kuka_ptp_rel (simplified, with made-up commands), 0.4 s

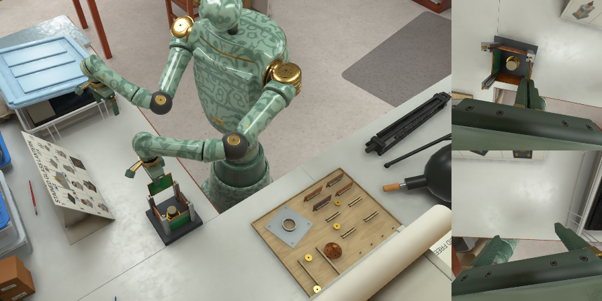R joints 64 -22 59 110 47 155 39, 408 -398 1041, 0 0 -100, 0 -100 0, 110. L joints 82 8 -81 67 -140 112 6, 532 26 1007, 0 0 -100, -27 -96 0, 2. Torso joints 396. Base. Camera 958 755 2142, -48 -42 -77, -64 77 -2

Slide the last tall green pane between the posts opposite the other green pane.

R: PTP_REL {A1 -0.25, A2 0.07, A3 -0.09, A4 -0.09, A5 0.21, A6 0.07, A7 0.11}
L: PTP_REL {A1 -4.96, A2 -1.13, A3 -0.54, A4 -3.17, A5 -1.39, A6 -5.33, A7 0.85}
L: GRIP(0.1)
SET_torso({t1 1.0})
